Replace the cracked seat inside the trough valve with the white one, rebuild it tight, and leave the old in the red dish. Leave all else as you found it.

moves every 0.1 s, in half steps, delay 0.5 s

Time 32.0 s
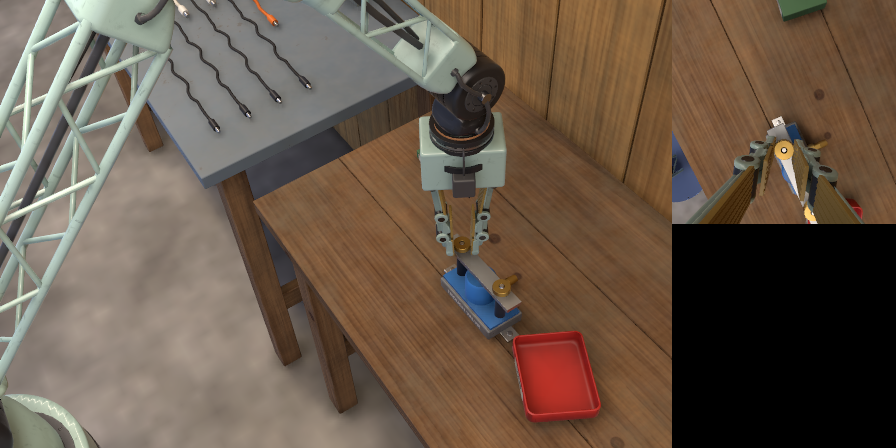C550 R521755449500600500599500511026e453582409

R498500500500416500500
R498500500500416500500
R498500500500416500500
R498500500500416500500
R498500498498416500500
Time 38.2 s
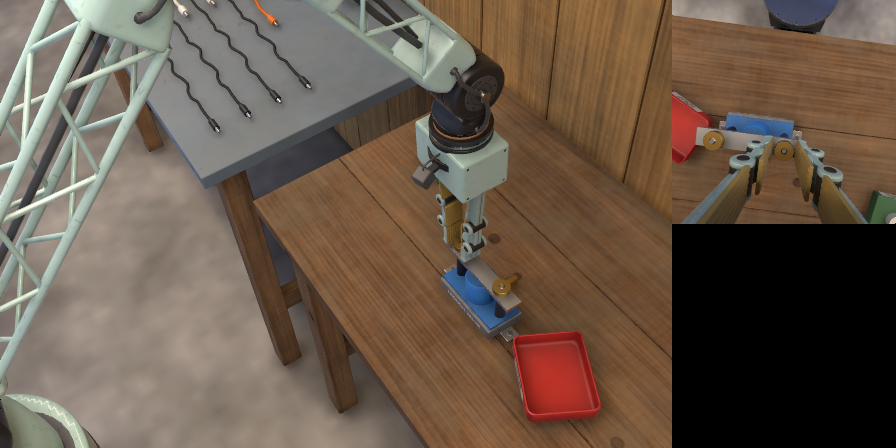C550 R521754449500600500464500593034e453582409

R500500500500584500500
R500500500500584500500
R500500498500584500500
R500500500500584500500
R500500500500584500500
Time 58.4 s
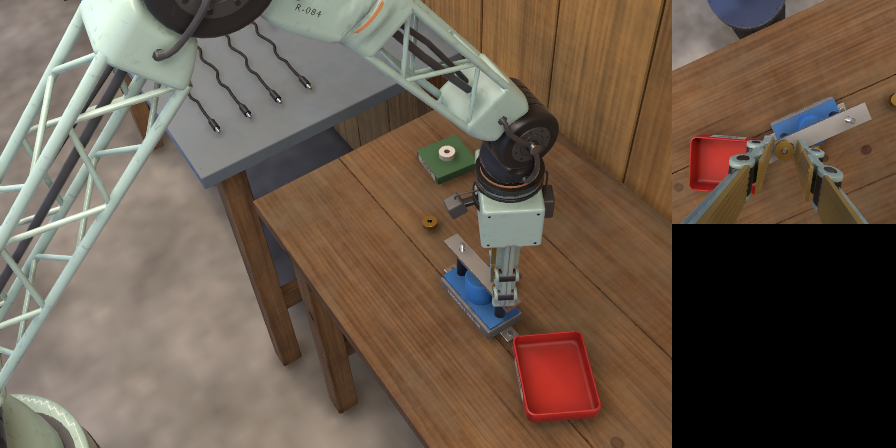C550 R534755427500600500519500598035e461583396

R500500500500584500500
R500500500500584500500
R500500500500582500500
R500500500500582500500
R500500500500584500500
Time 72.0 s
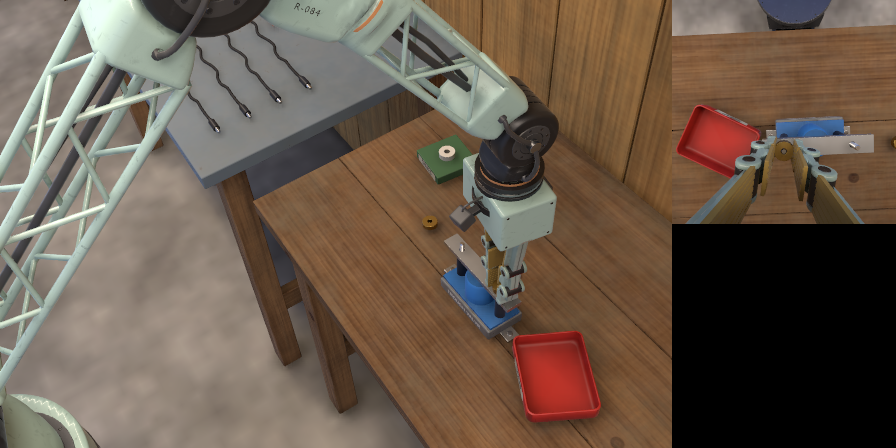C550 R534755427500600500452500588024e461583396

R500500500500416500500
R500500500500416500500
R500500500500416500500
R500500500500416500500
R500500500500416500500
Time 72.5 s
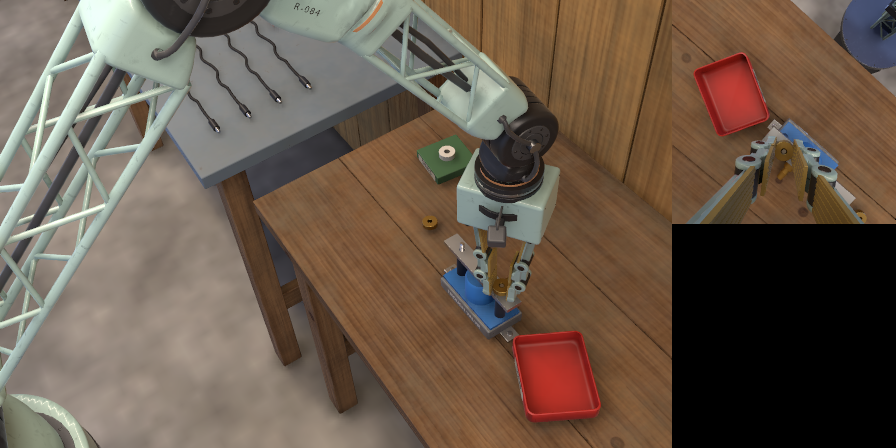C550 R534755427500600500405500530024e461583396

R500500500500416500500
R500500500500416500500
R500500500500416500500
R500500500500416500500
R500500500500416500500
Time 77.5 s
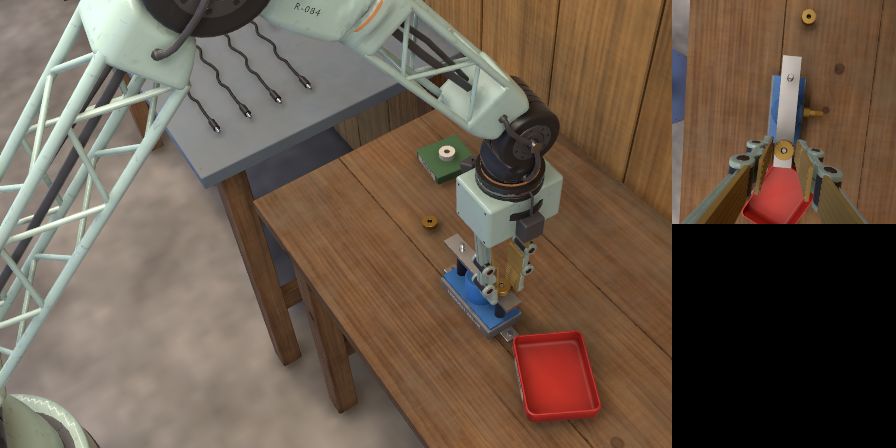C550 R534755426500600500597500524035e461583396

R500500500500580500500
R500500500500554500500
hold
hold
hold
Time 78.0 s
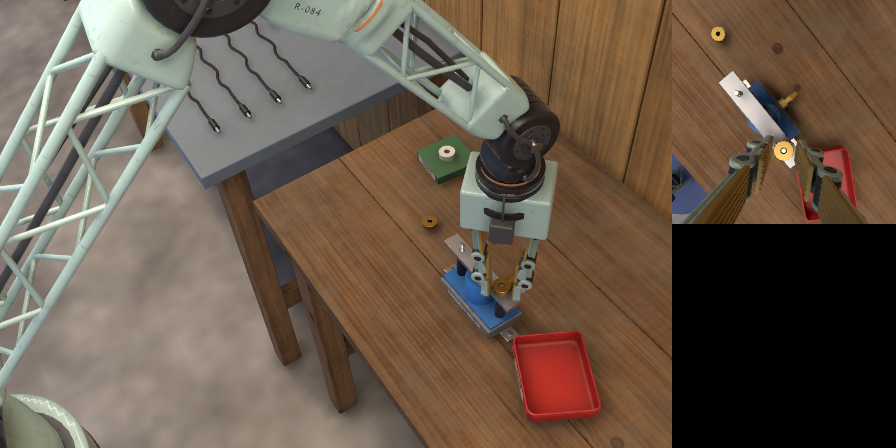C550 R534755426500600500590500457035e461583396

R500500500500500500483
hold
hold
hold
R500500500
hold
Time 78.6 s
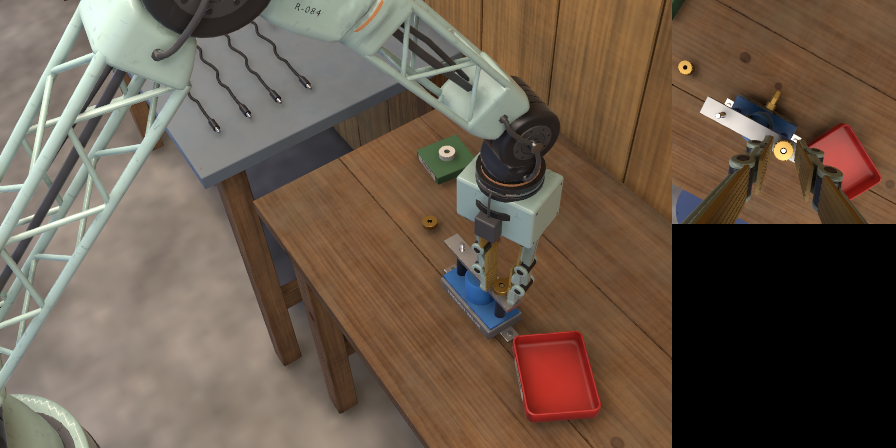C550 R534755426500600500577500436035e461583396

R500500500500484500500
R500500500500452500500
R500500500500426500490
R500500500500416498500
R500500500500416500500
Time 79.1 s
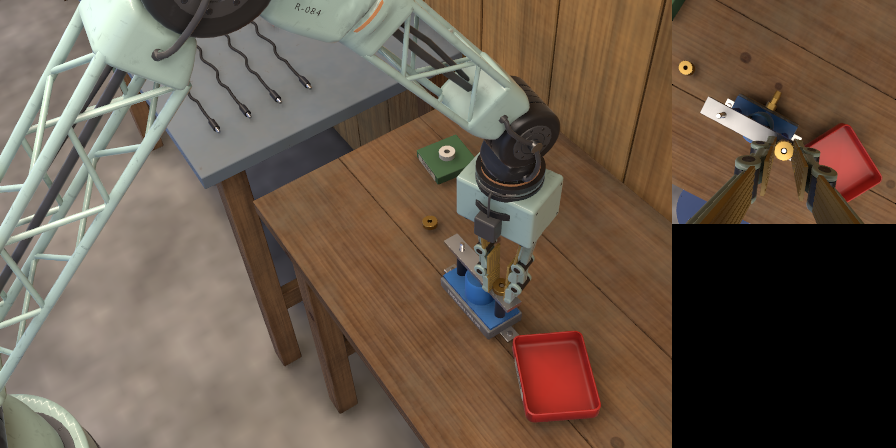C550 R534755427500600500577500437025e461583396

R500500500500416500500
R500500500500416500500
R500500500500416500500
R500500500500416500500
R500500500500416500500
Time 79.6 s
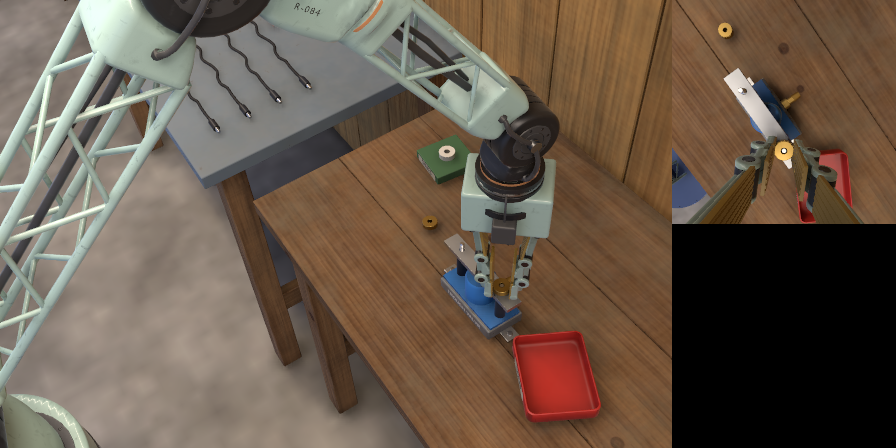C550 R534755427500600500600500500025e461583396

R500500500500416500500
R500500500500416500500
R500500500500416500500
R500500500500416500500
R500500500500416500500
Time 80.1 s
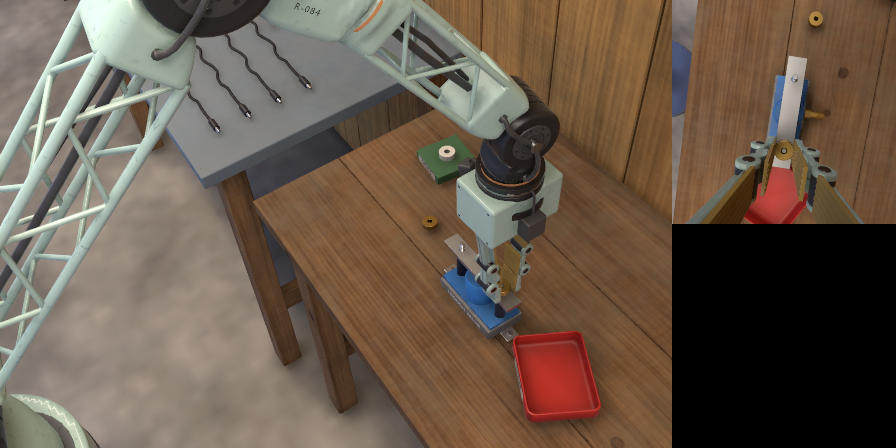C550 R534755427500600500572500570024e461583396

R500500500500416500500
R500500500500416500500
R500500500500416500500
R500500500500416500500
R500500500500416500500
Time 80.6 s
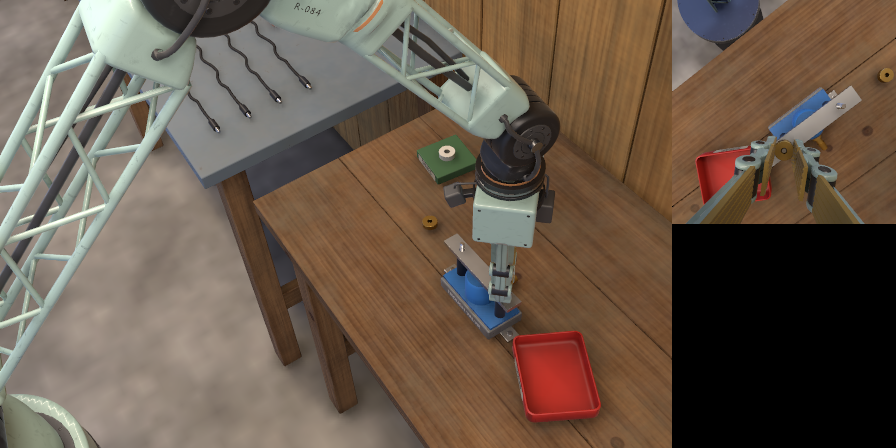C550 R534755427500600500503500600024e461583396

R500500500500416500500
R500500500500416500500
R500500500500416500500
R500500498500416500500
R500500498500416500500
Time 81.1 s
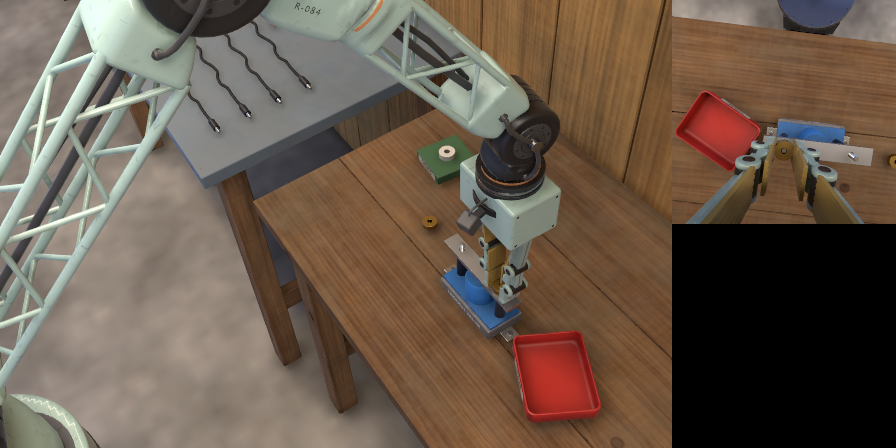C550 R534755427500600500438500579024e461583396

R500500500500416500500
R500500500500416500500
R500500500500416500500
R500500498500416500500
R500500498500416500500
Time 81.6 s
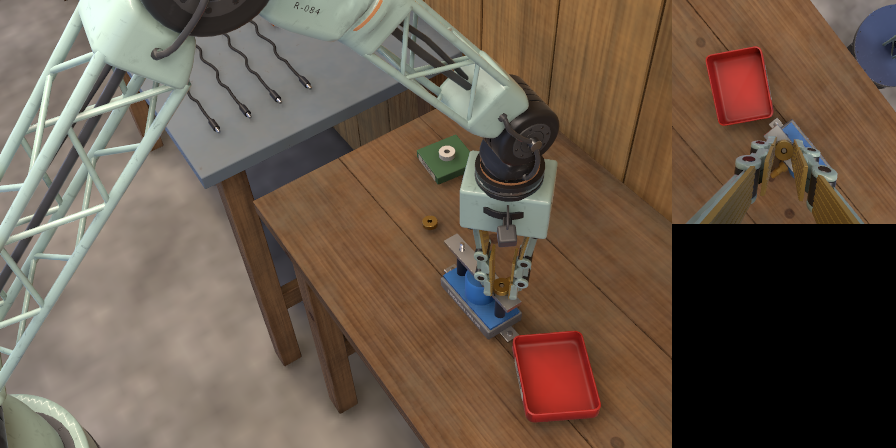C550 R534755427500600500400500506024e460583396

R500500500500416500500
R500500500500416500500
R500500500500416500500
R500500500500416500500
R500500500500416500500
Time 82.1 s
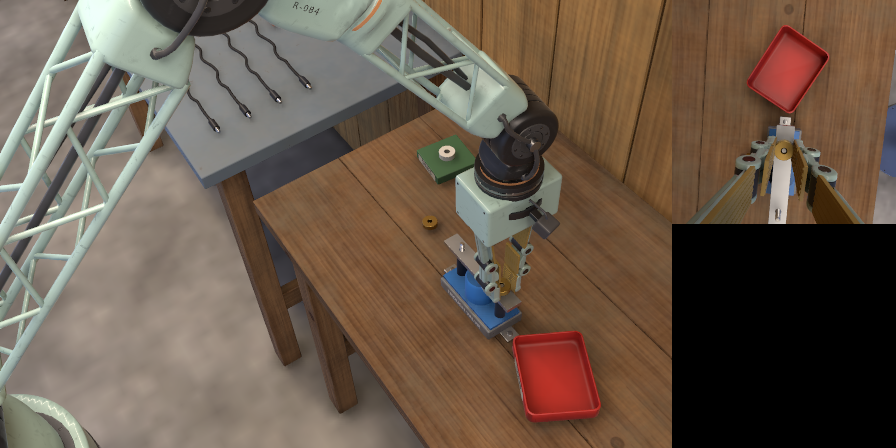C550 R534755427500600500419500441024e460583396

R500500500500416500500
R500500500500440500500
R500500500500474500500
hold
hold
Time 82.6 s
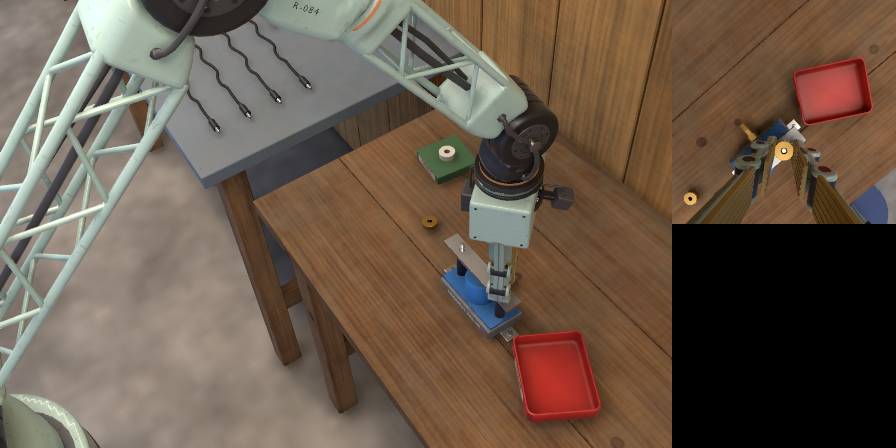C550 R534755427500600500491500400024e460583396

R500500500500500500510
hold
hold
hold
R500500500500510500500
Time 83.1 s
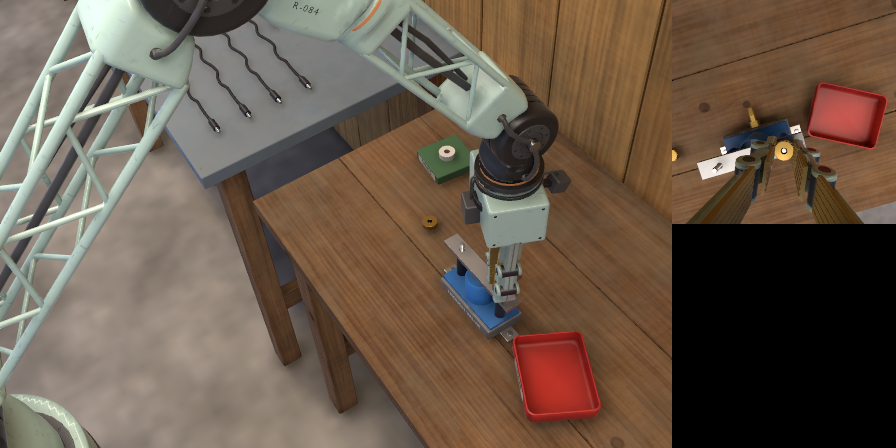C550 R534755427500600500510500401024e460583396

R502500500500540500500
R500500500500570500500
R500500500500584500500
R500500500500584500500
R500500500500584500500
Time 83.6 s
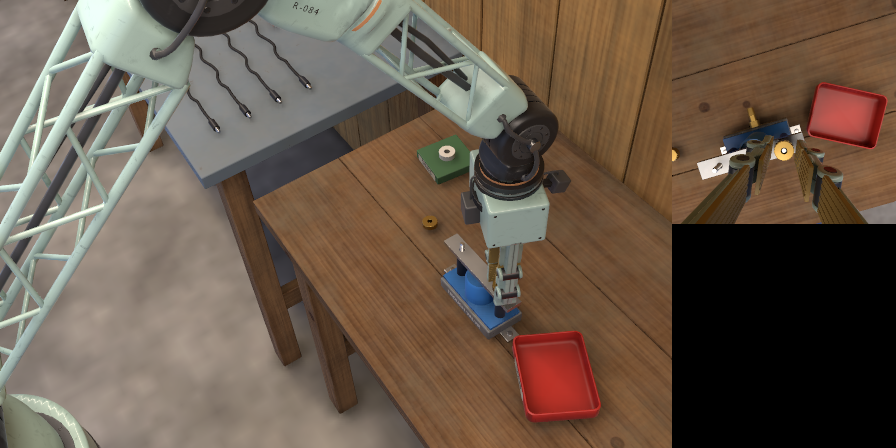C550 R534755427500600500508500400035e460583396

R500500500500584500500
R500500500500584500500
R500500500500584500500
R500500500500584500500
R500500500500584500500
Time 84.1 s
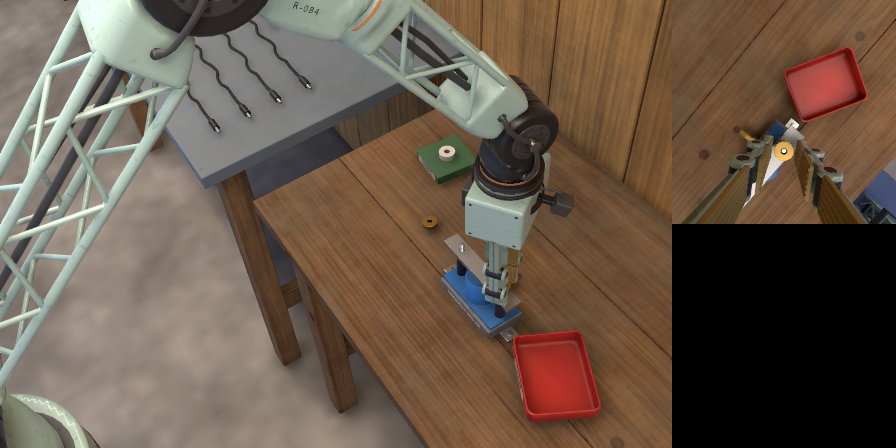C550 R534755427500600500435500424035e460583396

R500500500500584500500
R500500500500584500500
R500500500500584500500
R500500500500584500500
R500500500500584500500
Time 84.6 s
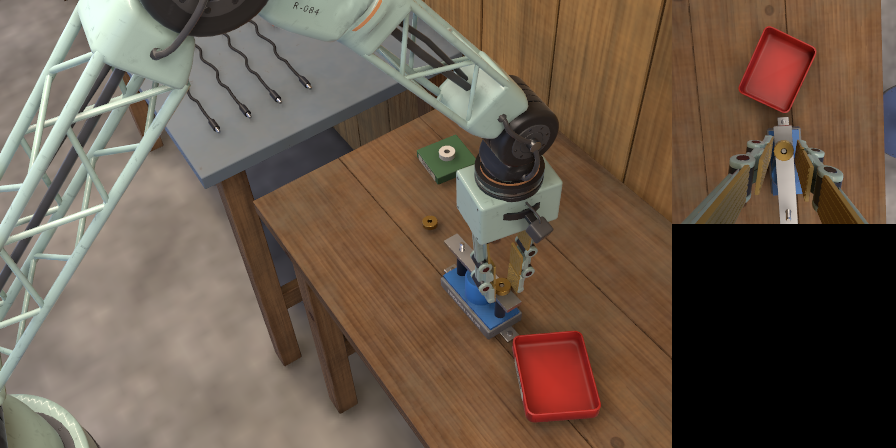C550 R534755427500600500400500491035e460583396

R500500500500582500500
R500500500500584500500
R500500500500584500500
R500500500500584500500
R500500500500584500500
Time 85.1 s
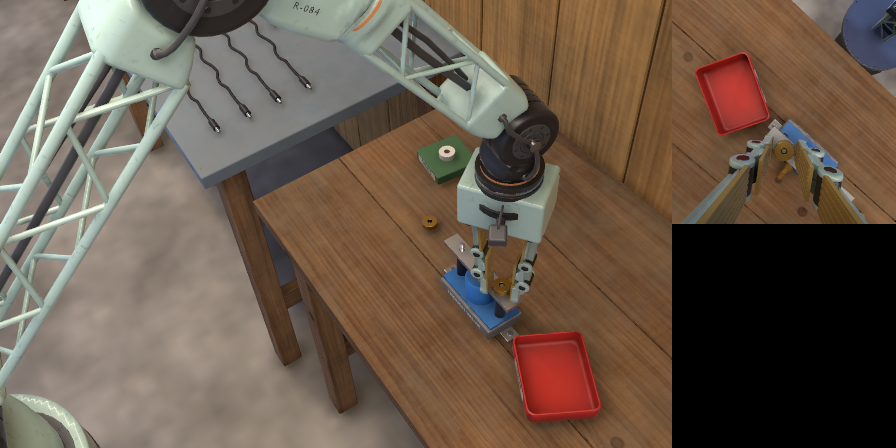C550 R534755427500600500418500557035e460583396

R500500500500584500500
R500500500500584500500
R500500500500584500500
R500500500500584500500
R500500500500584500500
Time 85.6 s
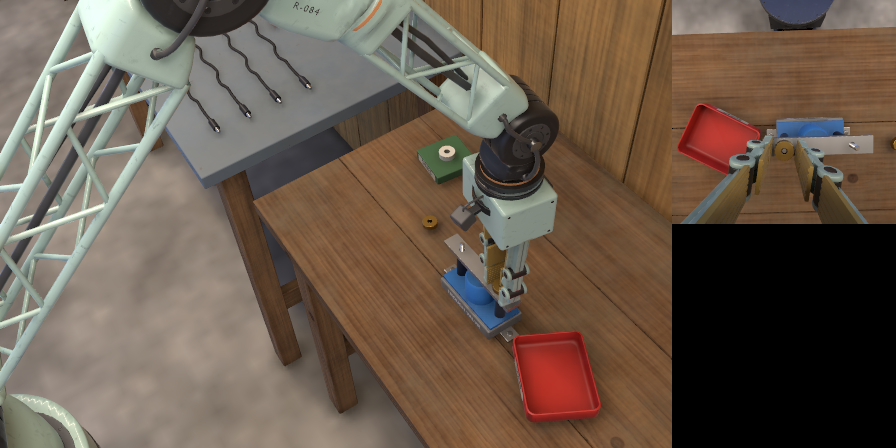C550 R534755427500600500480500598035e460583396

R500500500500584500500
R500500500500582500500
R500500500500584500500
R500500500500584500500
R500500500500584500500
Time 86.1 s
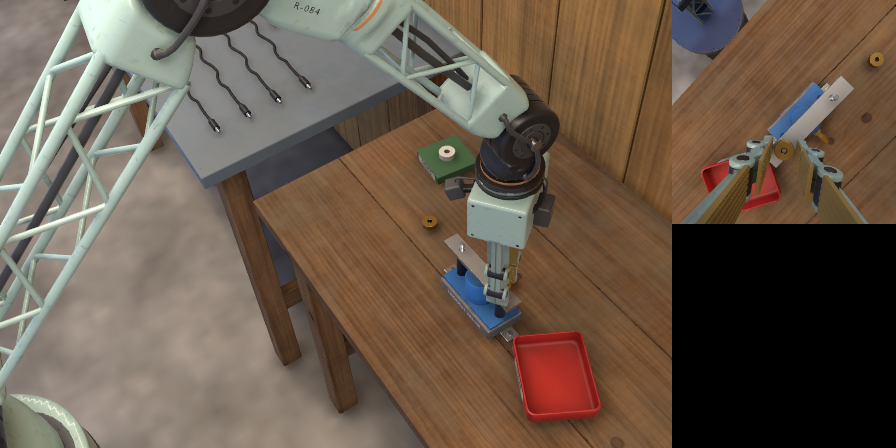C550 R534755427500600500554500584035e461583396

R500500500500584500500
R500500500500584500500
R500500500500584500500
R498500500500584500500
R500500500500584500500
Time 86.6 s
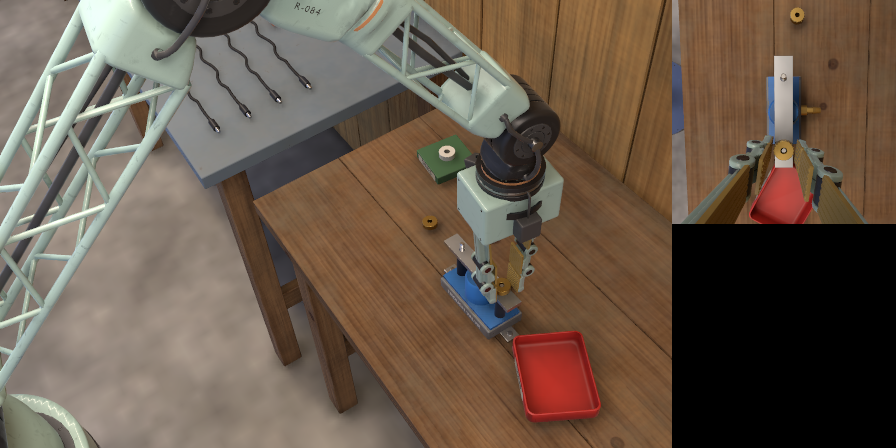C550 R534755427500600500597500523035e461583396

R500500500500564498500
R500500500500532500500
R498500500500508500500
R502500500
hold
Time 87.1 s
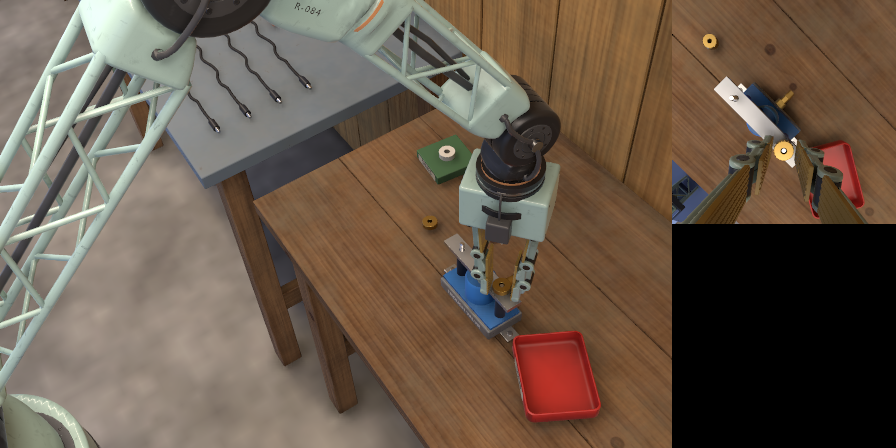C550 R534755427500600500586500449035e461583396

R500500500500500500483
R500500500
hold
hold
hold
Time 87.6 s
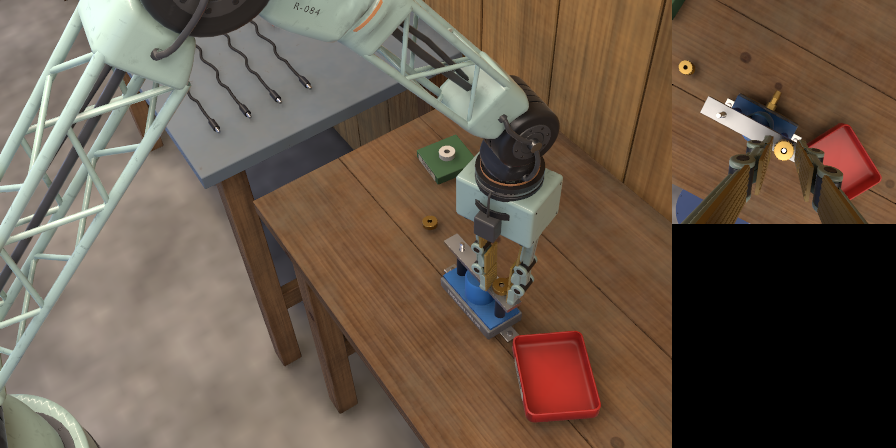C550 R534755427500600500578500437035e461583396

hold
R500500500500482500500
R500500500500448500490
R500500500500424500500
R500500500500416500500
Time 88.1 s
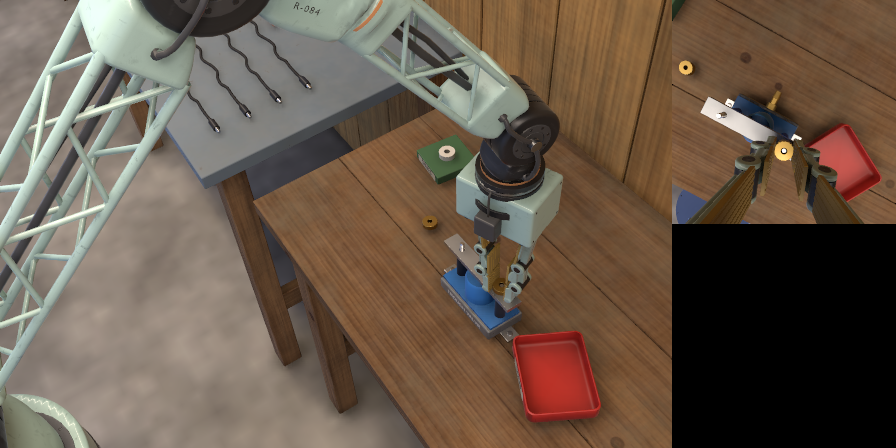C550 R534755427500600500577500437025e461583396

R500498500500416500500
R500498500500416500500
R500498500500416500500
R500498500500416500500
R500498500500416500500
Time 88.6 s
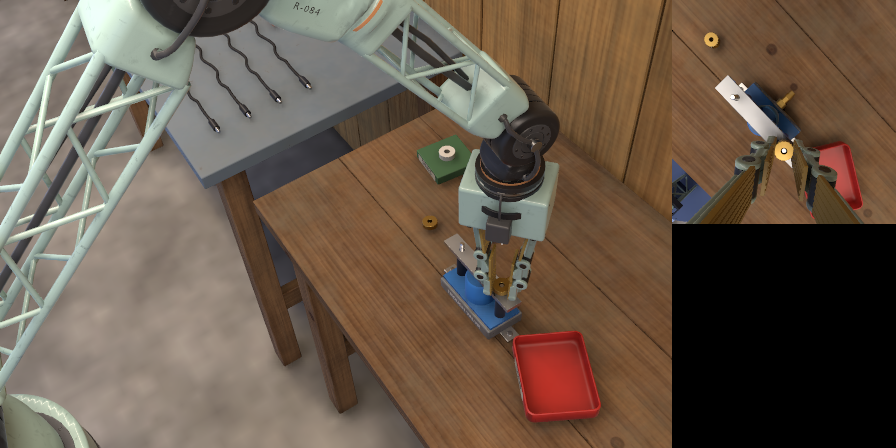C550 R534755427500600500598500479024e460583396

R500498500500416500500
R500498500500416500500
R500498500500416500500
R500498500500416500500
R500498500500416500500
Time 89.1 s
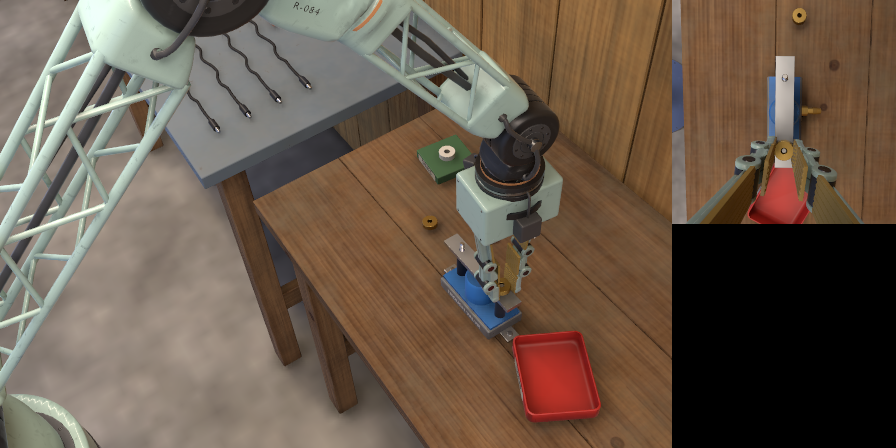C550 R534754427500600500585500553024e460583396

R500496500500416500500
R500496500500416500500
R500496500500416500500
R500496500500416500500
R500496500500416500500
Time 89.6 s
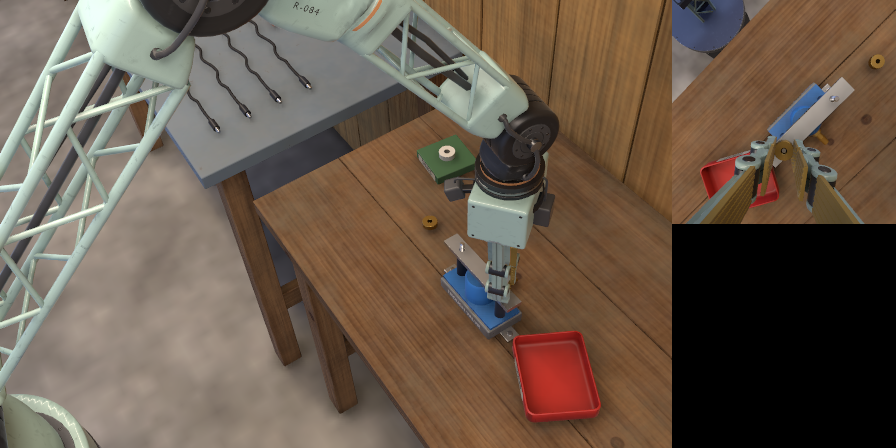C550 R534754427500600500517500599024e460583396

R500496500500416500500
R500496500500416500500
R500496500500416500500
R500496500500418500500
R500496500500416500500
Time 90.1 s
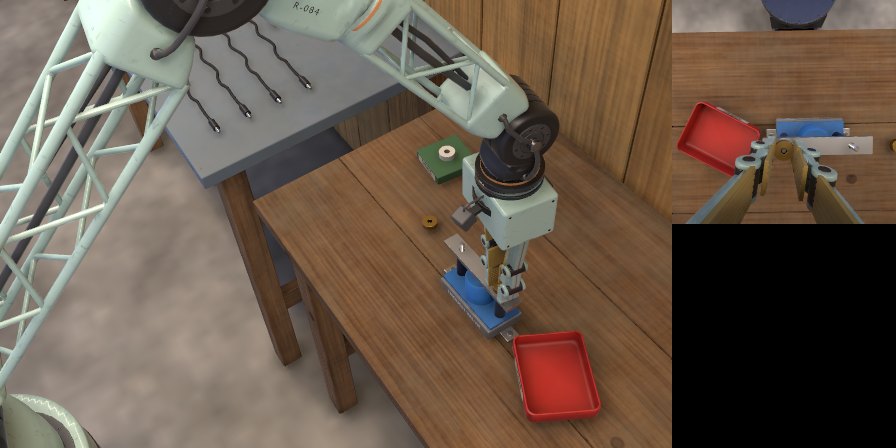C550 R534754427500600500450500586024e460583396

R500496500500416500500
R500494500500416500500
R500494500500416500500
R500494500500416500500
R500494500500416500500
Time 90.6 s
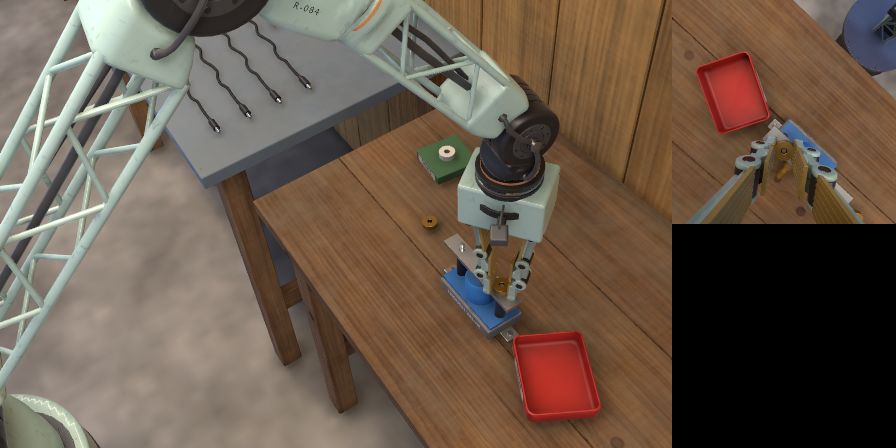C550 R534754427500600500404500528024e460583396

R500494500500416500500
R500494500500416500500
R500494500500416500500
R500494500500416500500
R500494500500416500500
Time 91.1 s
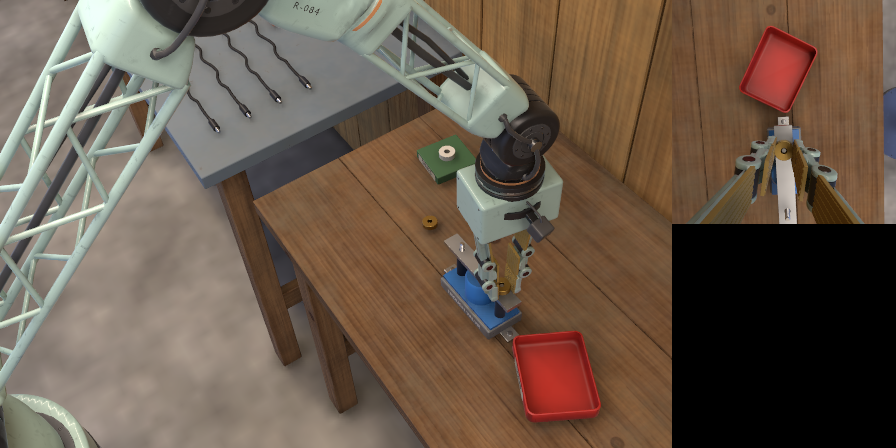C550 R534754427500600500412500453024e460583396

R500496500500416500500
R500500498500420500500
R500500498500444500500
R500500500500476500500
hold
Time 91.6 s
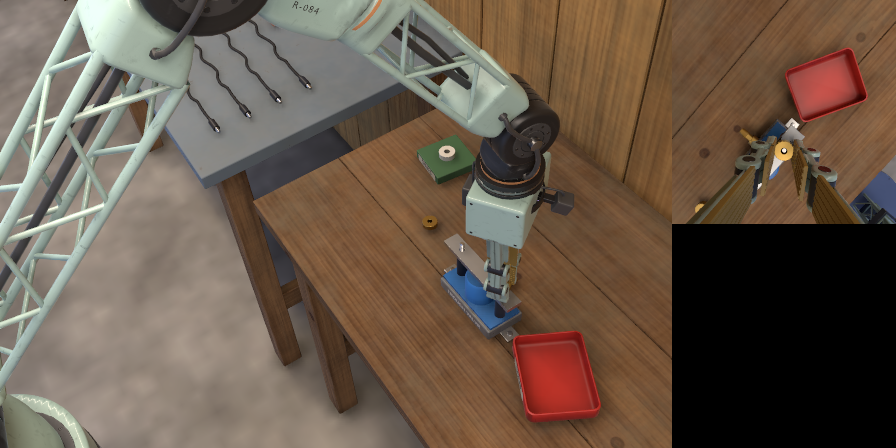C550 R534753427500600500477500403024e460582396

hold
R500482500500506500500
R498464498500512500500
R494452490500520500500
R487460477500526500500
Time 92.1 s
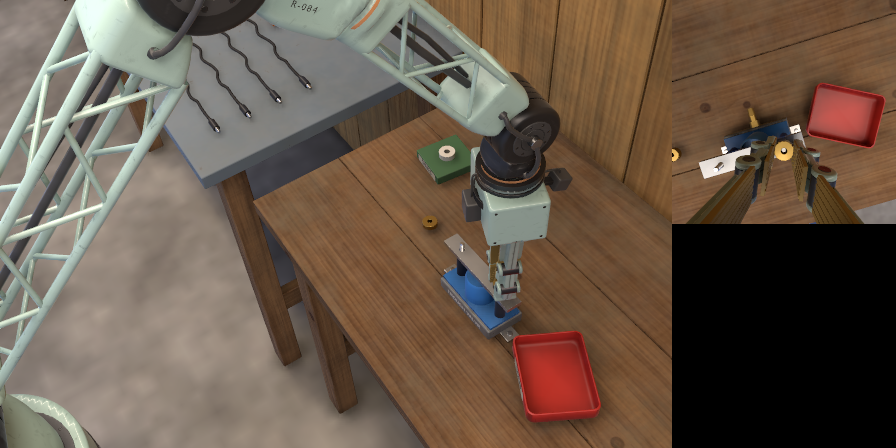C550 R534753427500600500510500400024e460582396

R476484455500530500500
R465514438500530502500
R456542426500530502500
R452552420498528502500
R452558418498528500500
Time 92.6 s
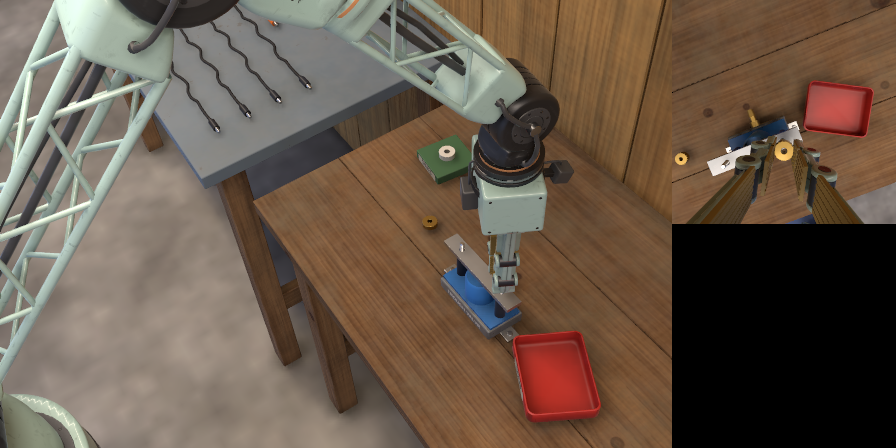C550 R532745423501600500494500400024e455577393

R456562422498530500500
R459572430498530502500
R465578440498528502500
R476580459496528502500
R485572477496528500500
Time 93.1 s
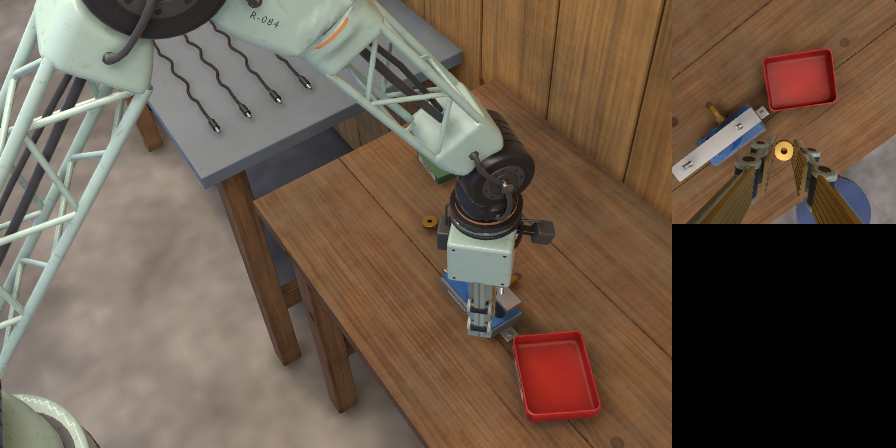C550 R522755406501600501470501405024e455575384

R494554492498522500500
R498534498498516500500
R500514500
R500504502
hold
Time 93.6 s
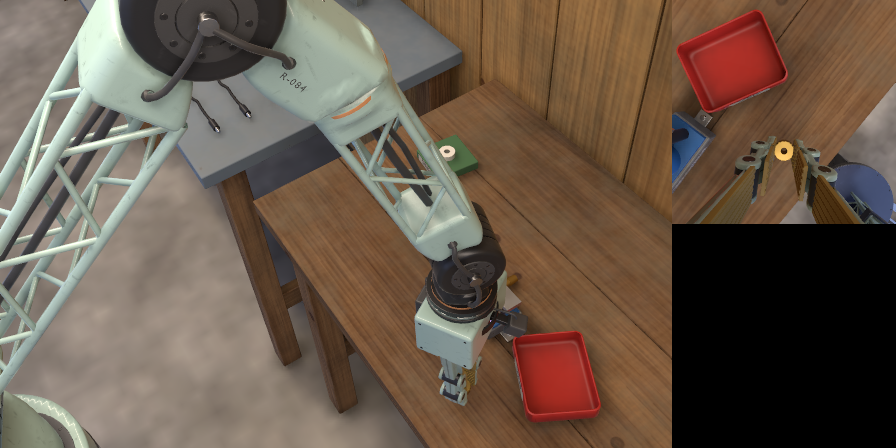C550 R514776392500600500444500417024e466583380

hold
R500500500
hold
hold
hold
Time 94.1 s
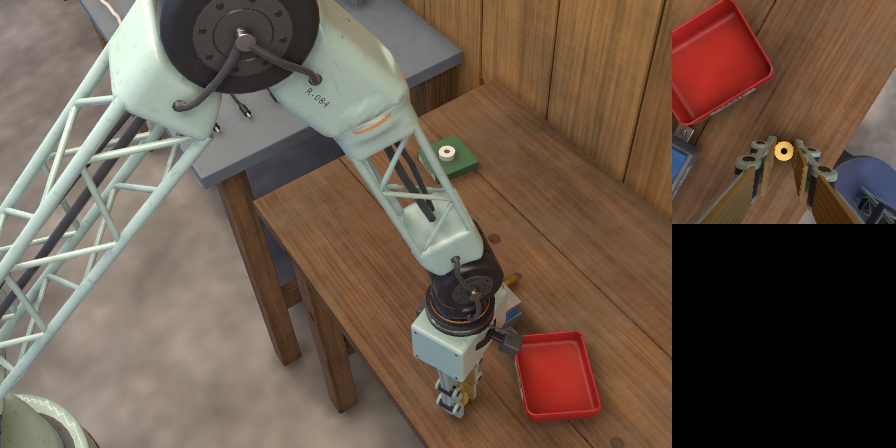C550 R514779392500600500440500420024e469586381

R500500500500500500517
hold
hold
hold
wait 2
R500492500500502500500
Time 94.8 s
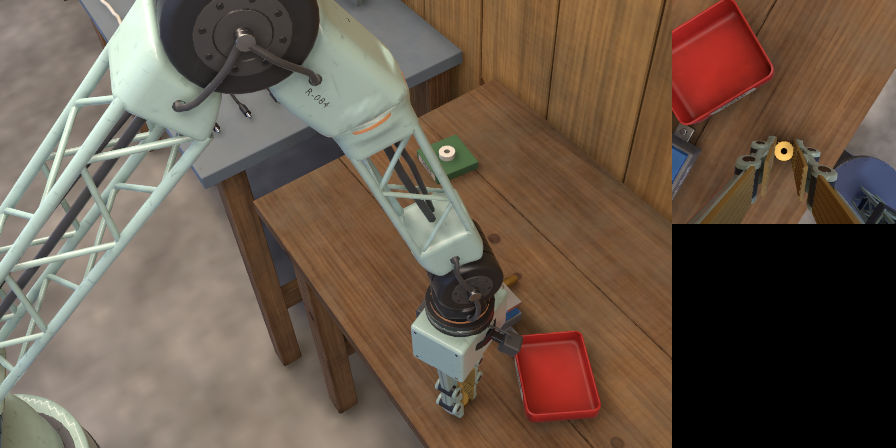C550 R514779392500600500440500420031e469586381

R500472500500504500500
R500448504500508500500
R505426516500512500500
R510418536500514500500
R519424563500514500500
R526438585500514502500
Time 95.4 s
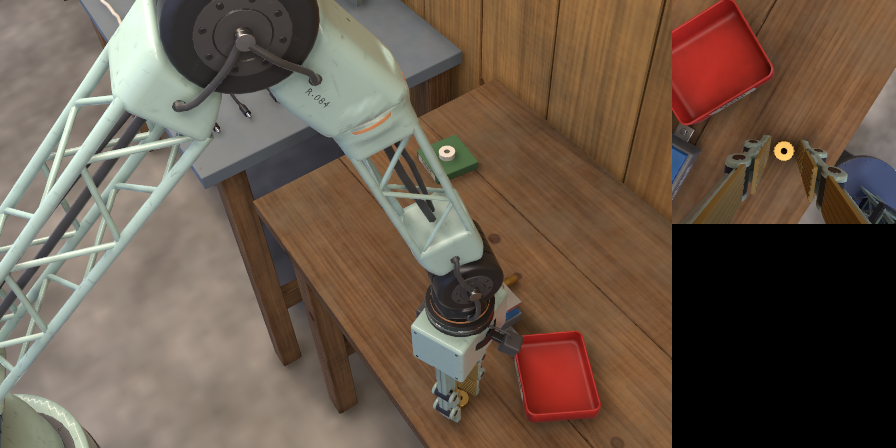C550 R514778392500600500439500421042e467584381

R531452599500514502500
R531458605500516500500
R531460607502516500500
R531466603502514500500
R531482595502514500500
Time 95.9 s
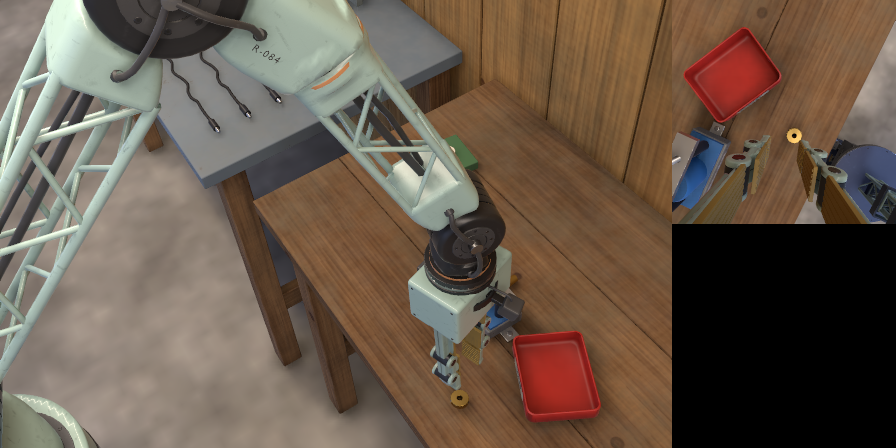C550 R517758404500600500430500429042e455575384

R524506581504514500500
R517536555504514500500
R509550528504514498500
R505548512504512498500
R500530502
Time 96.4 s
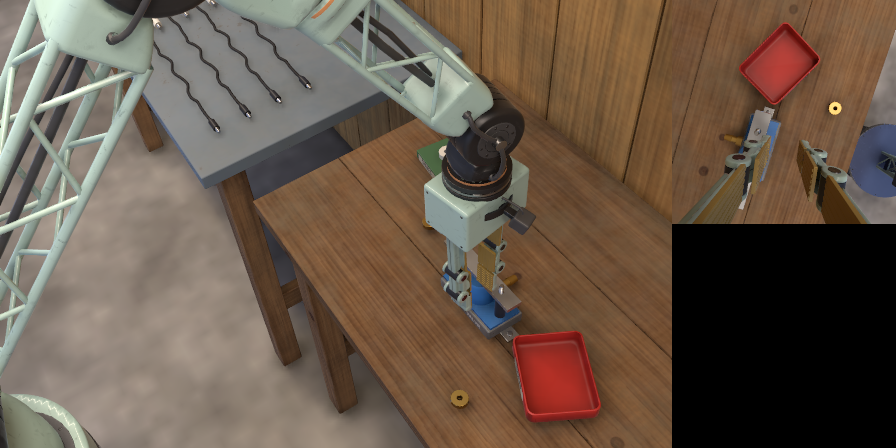C550 R524749427500600498421499438042e453577398

R500514500502502498500
hold
hold
hold
R500500500500500500478
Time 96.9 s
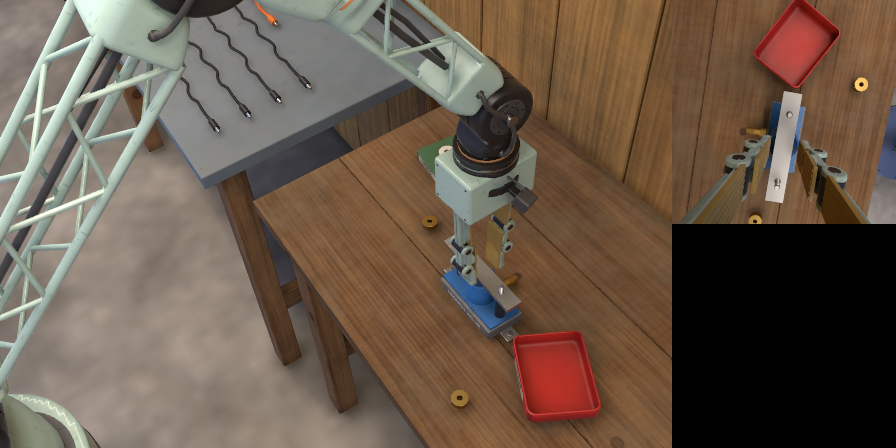C550 R527758438500600499415499448042e458584404

hold
hold
hold
hold
hold
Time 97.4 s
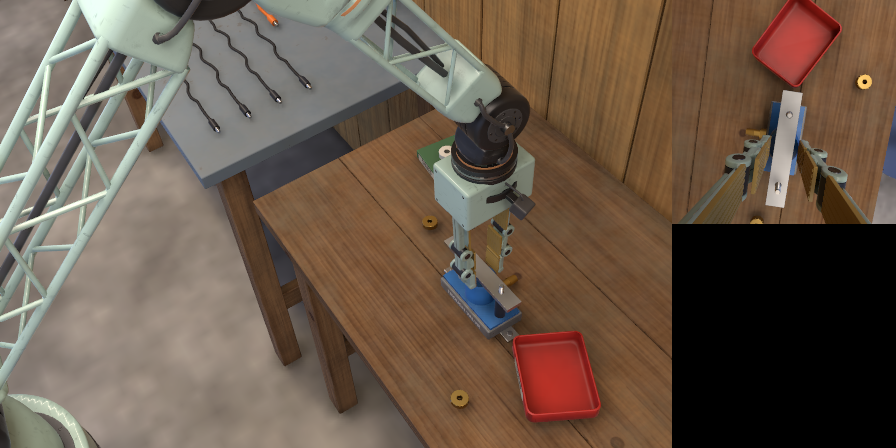C550 R527758438500600500414500448042e458584404

R500494500
R500476500500500500490
R500454500
R502430500
R508432506
R523456513
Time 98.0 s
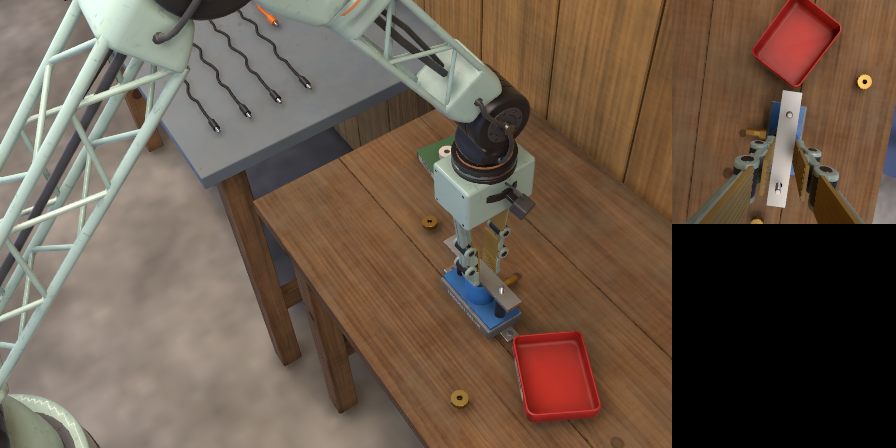C550 R527758438500600500414500448027e458584404

R543494526500500502500
R562534537
R572560543
R576574544
R574578543
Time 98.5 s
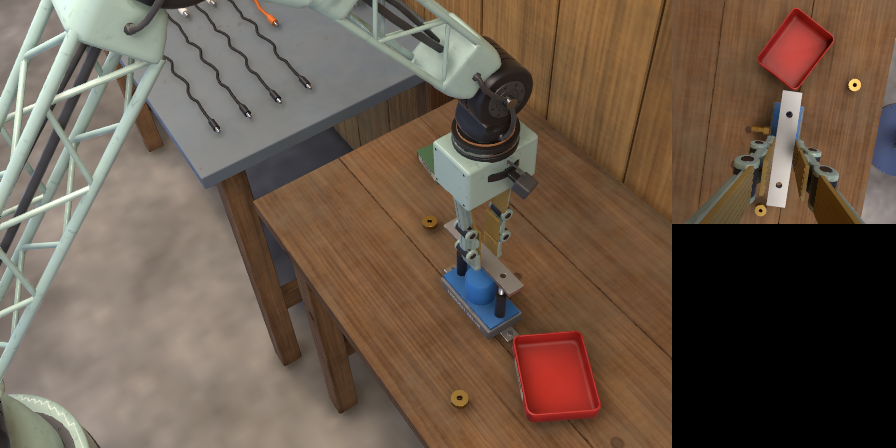C550 R528745438501600500414501448027e452578401

R568588541
R556592533
R537590522
R519574511
R506554504
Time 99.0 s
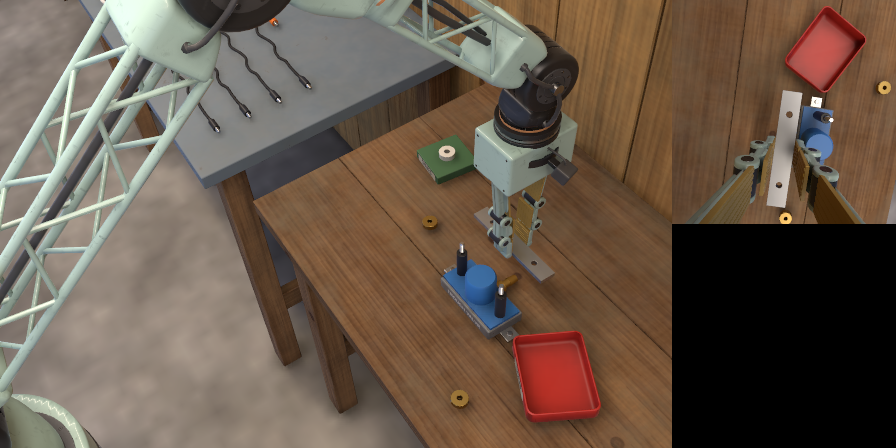C550 R547758449497600499414497448027e469597410

R500532500
R500514498
hold
hold
R500500500
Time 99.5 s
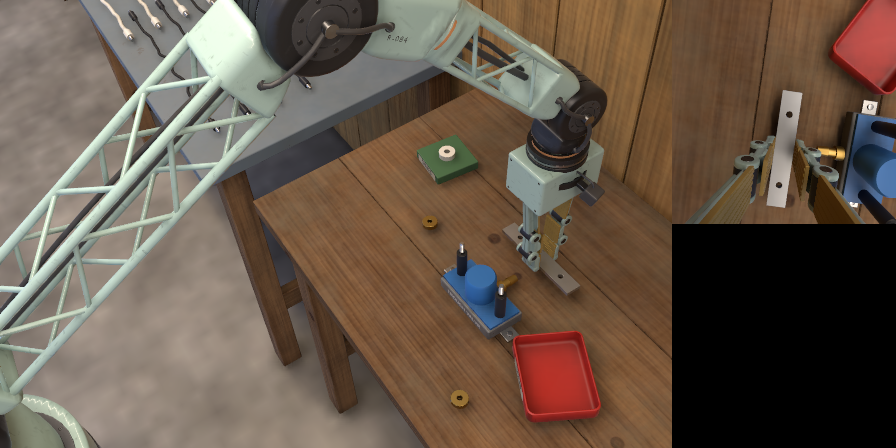C550 R555778455499600499414499448027e479613416

hold
R500500500500500500500
hold
R500500500500500500500
hold
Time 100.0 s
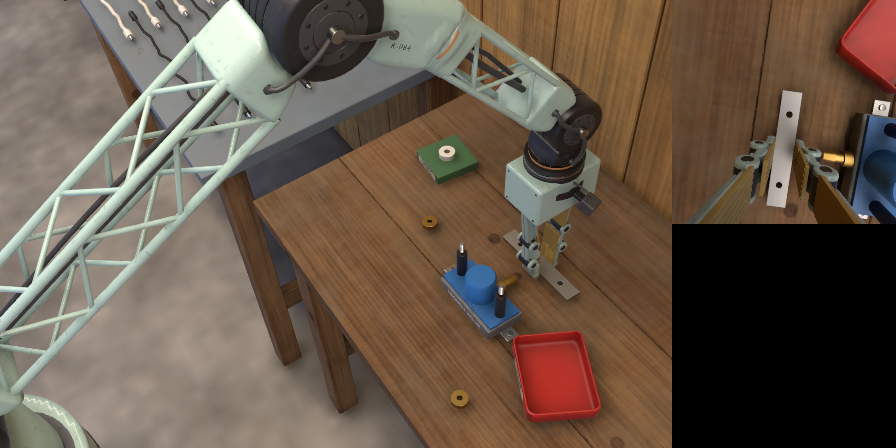C550 R555779455500600500414500448027e479613416

hold
hold
R500500500500500500510
hold
hold
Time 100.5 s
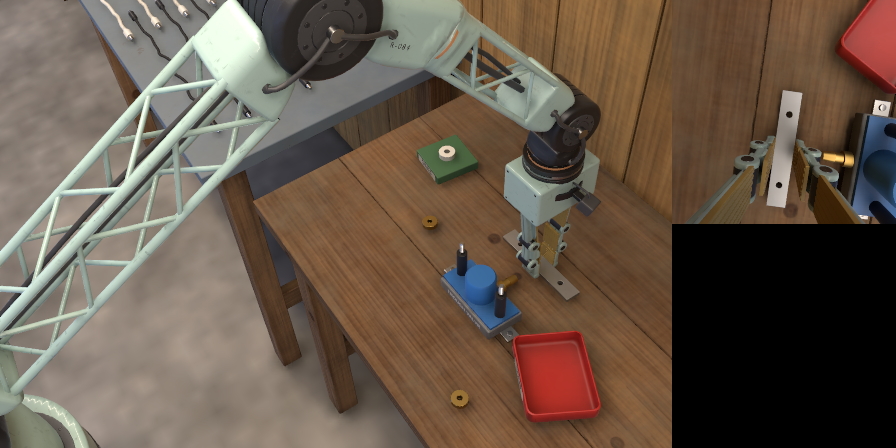C550 R555779455500600500414500448027e479614416

hold
R500498500
R500484500
R496464498
R480436495
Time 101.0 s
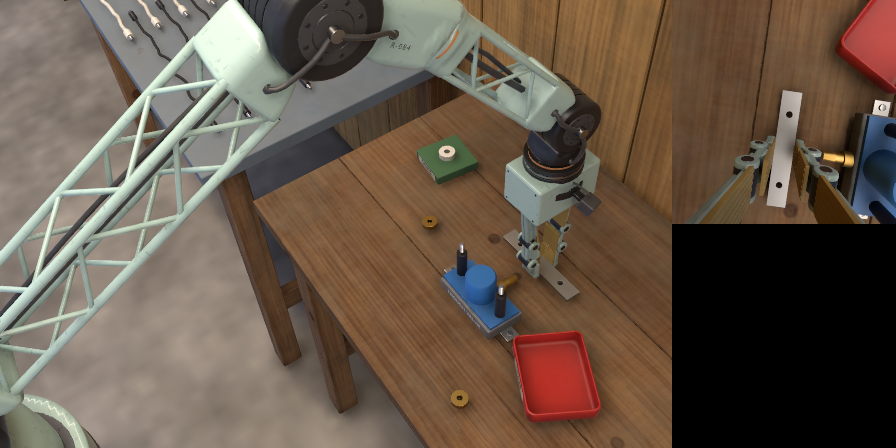C550 R555779455500600500414500448031e479613416

R460418494
R438412491
R421420488
R413428486
R409432486
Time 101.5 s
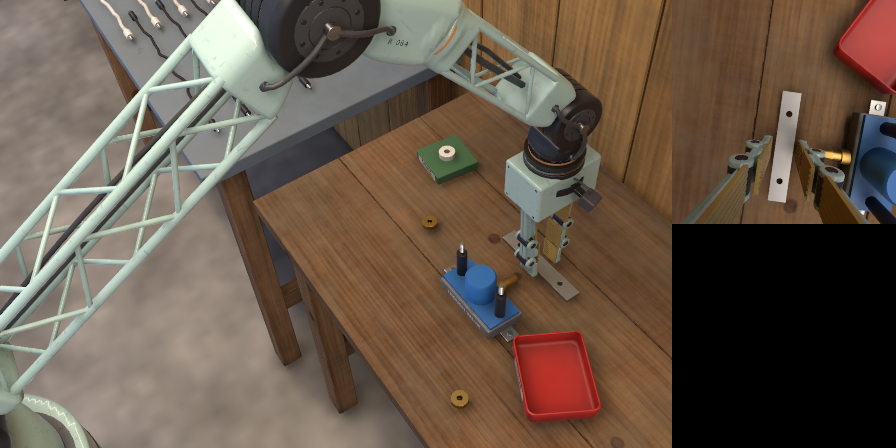C550 R554772454500600500414500448037e476608414

R413448488
R421470488
R441508491
R464544494
R484570499
